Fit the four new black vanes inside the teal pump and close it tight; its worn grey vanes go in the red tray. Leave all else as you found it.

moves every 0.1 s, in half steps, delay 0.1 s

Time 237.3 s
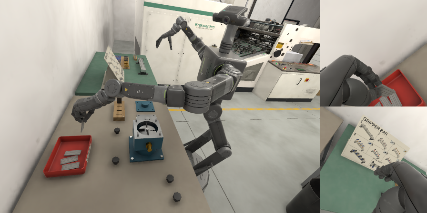C533 R521573580500600500400500501096t515488623i521606624m504606625r487607622l472604602e599565621 L434619378475597495595525518000t515460625i524446626m507445626r490457556l478458551e545566367

L455566495494472514500
L480546498498486507500
L497520497
hold
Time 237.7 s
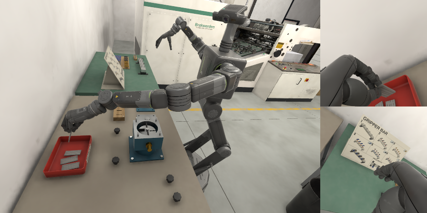C533 R521573580500600500400500501096t515488623i521606624m504606625r487607622l472604602e600564621 L422633378468594486586535537000t515460625i524446626m507445626r490457556l478458551e535575379

L503500497499500503500
L502500499
hold
hold
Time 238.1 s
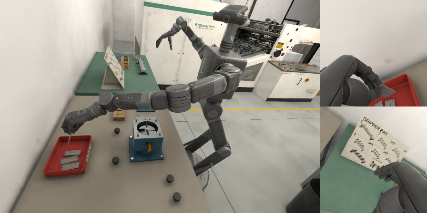C533 R521573580500600500400500501096t515488623i521606624m504606625r487607622l472604602e600564621 L423634377467593485585536537000t515460625i524446626m507445626r490457556l478458551e535576379

hold
hold
L503496497
hold
hold
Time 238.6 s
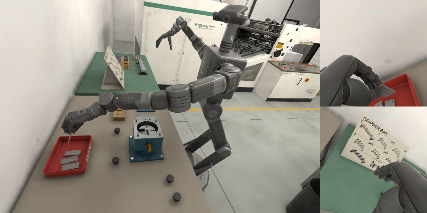C533 R521573580500600500400500501096t515488623i521606624m504606625r487607622l472604602e600564621 L423634377467593485585536537000t515460625i524446626m507445626r490457556l478458551e535576379

hold
L504512499
L504528499
L501538497
L499540498500498500500
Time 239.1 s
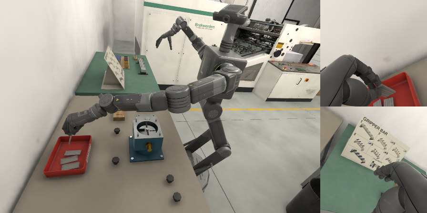C533 R521573580500600500400500501096t515488623i521606624m504606625r487607622l472604602e599564621 L423637377467593485585536537000t515460625i524446626m507445626r490457556l478458551e535578380

L502536499
L502526499
L503514497
L502506499t501492497i499504498m500503498
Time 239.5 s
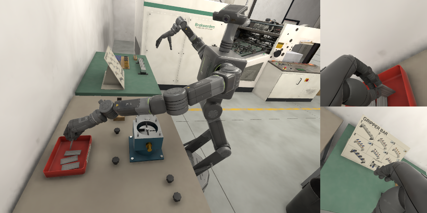C533 R521573580500600500400500501096t515488623i521606624m504606625r487607622l472604602e600564621 L423645377467593485585536538000t515460625i524446626m507445626r490457556l478458551e533583383

Lt500497499i500501499m500501499
L502502499t500501500i500499500m500499500
Lt500501500i500499500m500499500
Lt500502500i500498500m500498500
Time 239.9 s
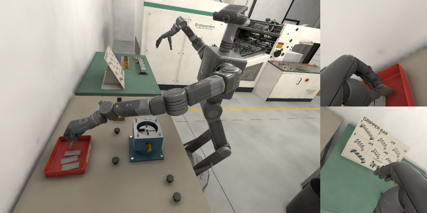C533 R521573580500600500400500501096t515488623i521606624m504606625r487607622l472604602e600564621 L423646377467593485585536538002t515461625i524445626m507444625r490457556l478458551e533583383

Lt500502500i500497500m500497500
Lt500506500i500495500m500495500r500501501l500501501
Lt500507500i500494500m500494500r500501502
Lm500497500r500502506l501502505
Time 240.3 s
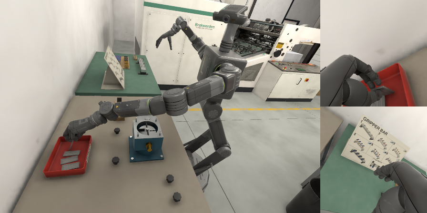C533 R521573580500600500400500501096t515488623i521606624m504606625r487607622l472604602e600564621 L423646377467593485585536538009t515464625i524441626m507441625r490457556l478458551e533584384

Lr500501504l501501504
Lt500500499r500501506
Lr500501505l500501504
Lr500502503l500501504
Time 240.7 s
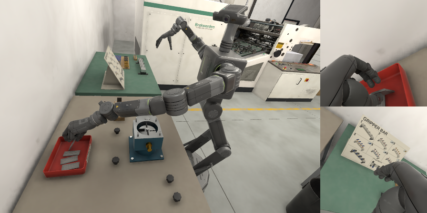C533 R521573580500600500400500501096t515488623i521606624m504606625r487607622l472604602e600564621 L423646377467593485585536538017t515469625i524437626m507437625r490459562l479460555e533584384

Li499500500r500500502
Lr500500501
hold
hold
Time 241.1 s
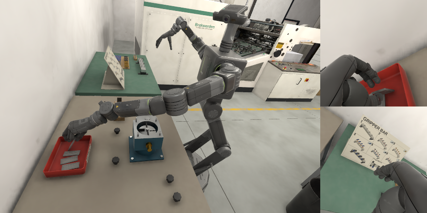C533 R521573580500600500400500501096t515488623i521606624m504606625r487607622l472604602e600564621 L423646377467593485585536538017t515469624i524437626m507438625r490460566l478461559e533584384

hold
hold
L502486499
L503470501502502499500
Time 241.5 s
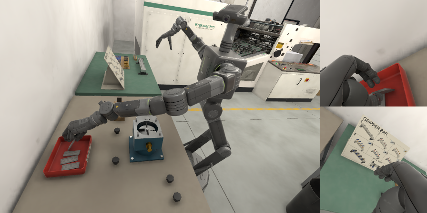C533 R521573580500600500400500501096t515488623i521606624m504606625r487607622l472604602e600564621 L423646377467593485585536538017t515469624i523437626m507438625r490460566l478461559e533584384

L505452509501506497500
L509444520503512495500t500499500i500501500m500501500e507458477
L516456550503524489500t500497499i500503499m499502499
L523474579505540482500t500499500i500501500m500501500
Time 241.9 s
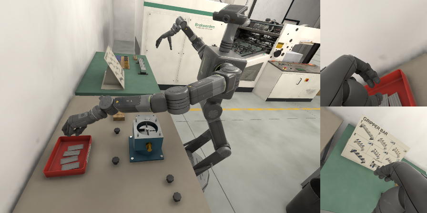C533 R521573580500600500400500501096t515488623i521606624m504606625r487607622l472604602e600564621 L423638379468594488588534534017t515469624i523437626m507438625r490460566l478461559e535578380

L529488606505554477500t500498500i500502500m500501500
L533494619502562474500t501494499i500503499m500503499r500500498l501499498
L534496628499566471500t500501501i500499500m500499500r500500501l501500500
L535498632497566471500r500500501
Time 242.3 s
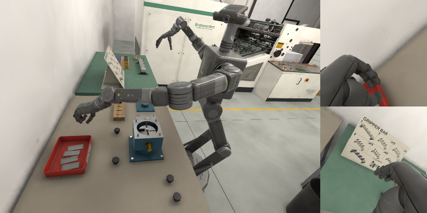C533 R521573580500600500400500501096t515488623i521606624m504606625r487607622l472604602e600564621 L429635401481598499598519500011t515465624i523440625m506440625r490460565l479461559e535572378

L535498632495566478500i500498501m500498501e473502542
L536498635495568485500e471506549
L538496633495568491500e471512553
L539496630499566496500e476518551
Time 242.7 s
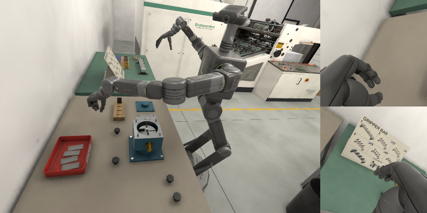C533 R521573580500600500400500501096t515488623i521606624m504606625r487607622l472604602e599564621 L437635429498600500588502453015t515468625i523438626m506438625r490460566l479461559e529572387

L540500626499564498500e476520558
L540500628500566500500e472522572
L536496623500564500500e474516584
L533500613500558500500e480514588
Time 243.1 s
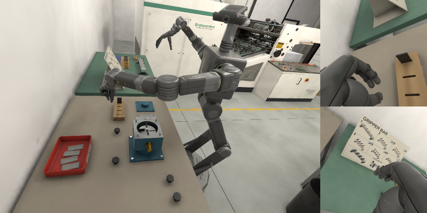C533 R521573580500600500400500501096t515488623i521606624m504606625r487607622l472604602e599564621 L445635458500600499555499417015t515468625i523438626m506438625r490460566l479461559e524576400

L527500586500544500500e487508573
L520500557502530499500
L510506524503516501500
L504514507
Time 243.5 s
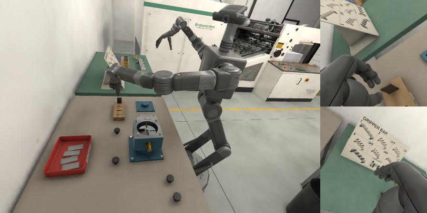C533 R521573580500600500400500501096t515488623i521606624m504606625r487607622l472604602e599564621 L451635478500600499524499403015t515468625i523438626m506438625r490460566l479461559e520578416

L501510497500500500500
L501502497
hold
hold
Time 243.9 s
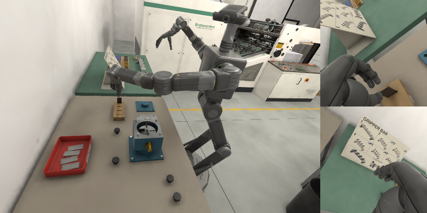C533 R521573580500600500400500501096t515488623i521606624m504606625r487607622l472604602e599564621 L451637479500600500521500402015t515468625i523438626m506438625r490460566l479461559e520580418

L504510499
L503520497
L503524497
L501522497
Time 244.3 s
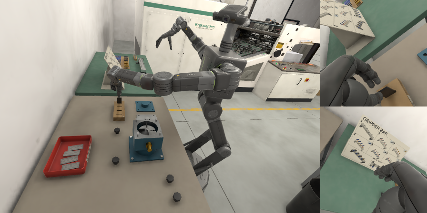C533 R521573580500600500400500501096t515488623i521606624m504606625r487607622l472604602e599564621 L451640479500600500522500402015t515468625i523438626m506438625r490460566l479461559e520581418

L502518499
L502512499
hold
hold
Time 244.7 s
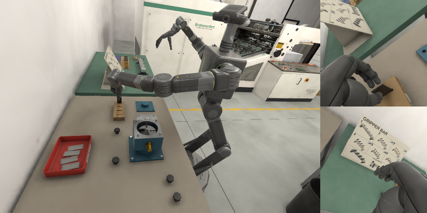C533 R521573580500600500400500501096t515488623i521606624m504606625r487607622l472604602e599564621 L451644479500600500522500402015t515468625i523438626m506438625r490460566l479461559e521584420

Lt500496500i500504500m500503500
L501498497t500493500i500506500m500505500
Li500506500m500505500
Lt500494500i500507500m500505500
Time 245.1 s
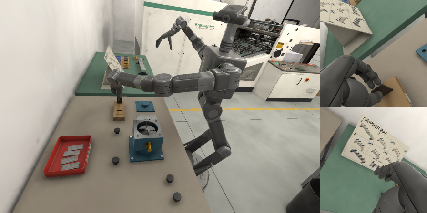C533 R521573580500600500400500501096t515488623i521606624m504606625r487607622l472604602e599564621 L451644479500600500522500402009t515465625i523442626m506441625r490460566l479461559e521584420

Lt500494500i500506500m500505500
Lt500498499i500502499m500506500
Lt501492497i499505498m500502498r500500499
L503500497t501486495i498507497m499503497r500500497l500500498
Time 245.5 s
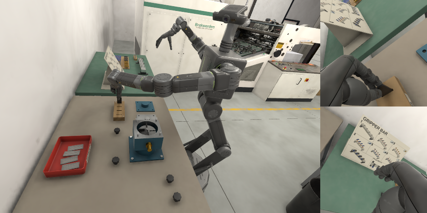C533 R521573580500600500400500501096t515488623i521606624m504606625r487607622l472604602e599564621 L451644479500600500522500402001t515462626i524446627m507446626r490460566l479461559e521584420

Lt502480492i499506497m499504496l500500497
Lt502480493r500500497
Lt502482493i499506497m500504498r500500497l501499497
L501494497t502482494i498506497r500500497
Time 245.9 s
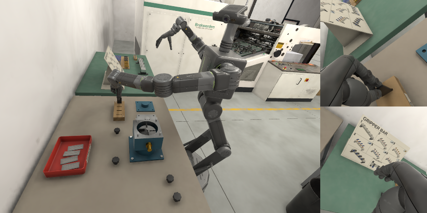C533 R521573580500600500400500501096t515488623i521606624m504606625r487607622l472604602e599564621 L451644479500600500522500402000t515462625i524448626m506447624r490460563l479461557e521584420

L501488497
L501476497i498506497r500500497l500500498
L502464499
L504458499
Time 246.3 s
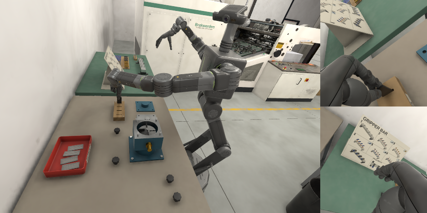C533 R521573580500600500400500501096t515488623i521606624m504606625r487607622l472604602e599564621 L451642479500600500522500402000t515462625i523448626m506447624r491460560l479460554e521583419

L503458497i499506497r499499498l500499498
L501466497
L502478499
L502488499t504482494i499504498r500499499l500499499
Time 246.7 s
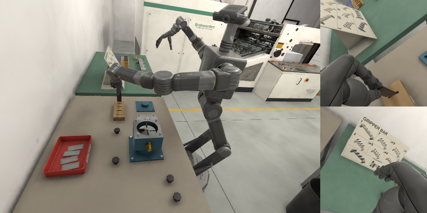C533 R521573580500600500400500501096t515488623i521606624m504606625r487607622l472604602e599564621 L451635479500600500522500402000t514461625i524450626m506445625r490459557l479459552e520579417

hold
hold
L512488484t504482493r500498499e504490474
L525478467500498500500e509482441
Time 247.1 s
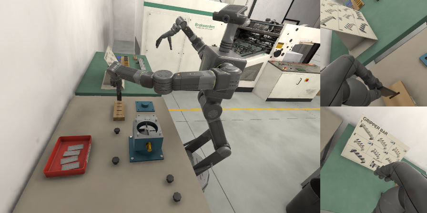C533 R521573580500600500400500501096t515488623i521606624m504606625r487607622l472604602e599564621 L451633479500600500522500402000t514461625i524450626m506445625r490459556l478458551e520578417

L545460436501494502500e520472395
L563444413500494500500
L575430392500492500500
L582426386500492500500
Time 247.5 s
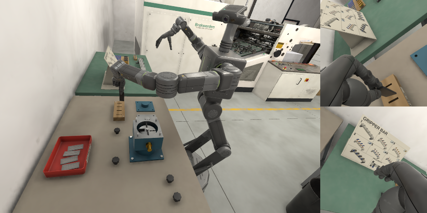C533 R521573580500600500400500501096t515488623i521606624m504606625r487607622l472604602e599564621 L460626467499600499525500403000t514461625i524450626m506445625r490457556l478458551e525573397

L585426383501492497500
L585430385501492497500e586468393
L583442384500492500500e598472404
L583458384500494500500e605486413
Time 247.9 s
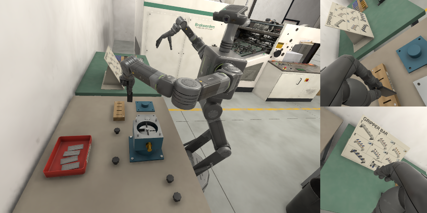C533 R521573580500600500400500501096t515488623i521606624m504606625r487607622l472604602e600564621 L477611443499600500531500405000t514461625i524450626m506445625r490457556l478458551e542566370

L585478383502492499500e614500422
L583488384503492501500t505482494i499504498e619502433
L582496382503492501500
L581498384503492501500
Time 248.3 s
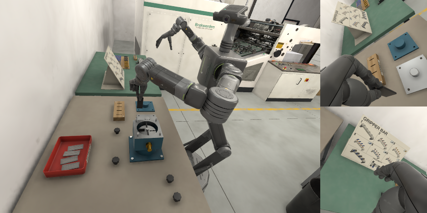C533 R521573580500600500400500501096t515488623i521606624m504606625r487607622l472604602e600564621 L495605418498600501537502407000t514461625i524449626m506445625r490457556l478458551e566565352

L575500392503494501500
L565500408503494501500
L545506436
L524512463500498500500
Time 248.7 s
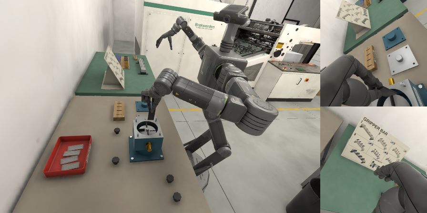C533 R522572579500600500400500501096t515488623i521606624m504606625r487607622l472604602e600564621 L511605396495600503541505409000t514461625i524450626m506445625r490457556l478458551e592565345

L508522485
L499526496
L496516501t505481493i498504498
L498504501
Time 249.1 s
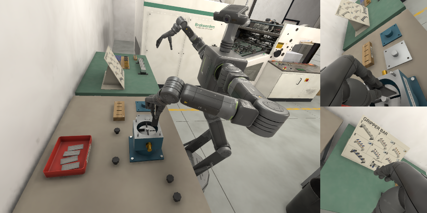C533 R522573580500600500400500501096t515488623i521606624m504606625r487607622l472604602e600564621 L515609391495600503542505410000t514461625i524450626m506445625r490457556l478458551e598565345

hold
hold
hold
hold
L494500502
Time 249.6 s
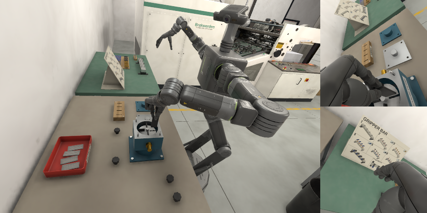C533 R521572580500600500400500501096t515488623i521606624m504606625r487607622l472604602e600564621 L515610391495600503542505410000t514461625i523449626m506445625r490457556l478458551e598565345

hold
hold
hold
L498506501497502499500
L498514501497506499500
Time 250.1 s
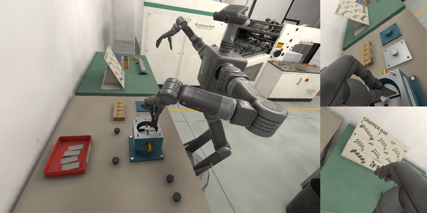C533 R521573580500600500400500501096t515488623i521606624m504606625r487607622l472604602e600564621 L514610391495600503542505409000t514461625i523449626m506445625r490457556l478458551e597566345

L498520501
L500520500
L500516500
L500514500
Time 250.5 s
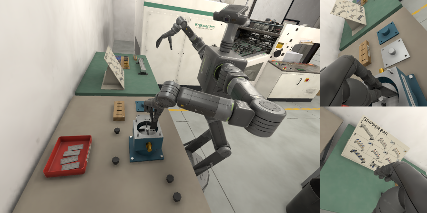C533 R521573580500600500400500501096t515488623i521606624m504606625r487607622l472604602e600564621 L514614391496600502540504408000t514461625i523449626m506445625r490457556l478458551e596566345

L498510501
L498508501
L498506501t506481493i500504498
L500504500
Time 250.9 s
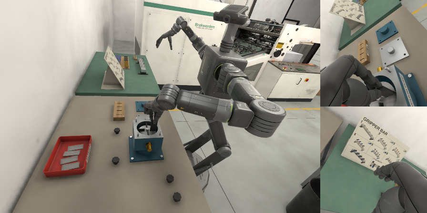C533 R521572580500600500400500501096t515488623i521606624m504606625r487607622l472604602e600564621 L514616391496600502540504408000t514461625i523449626m506445625r490457556l478458551e596566345

L500502500
hold
hold
L498510501
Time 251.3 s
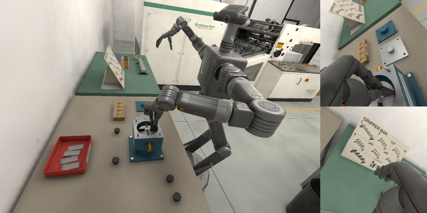C533 R521572580500600500400500501096t515488623i521606624m504606625r487607622l472604602e600564621 L514617391496600502540504408000t515461625i524449626m506445625r490457556l478458551e596566345

L500524500
L500534500499500503500
L500538500499500504500
L498536501
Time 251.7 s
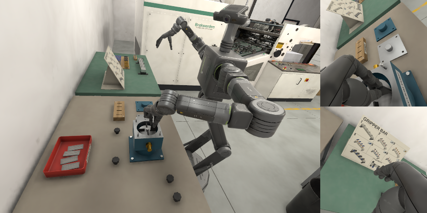C533 R521573580500600500400500501096t515488623i521606624m504606625r487607622l472604602e600564621 L514623391495600502540504408000t515461625i524449626m506445625r490457556l478458551e596566345

L498530501499500503500
L501520502
L501510502t505485495i499503499m499504499
Lt502495499i500501500m500501500
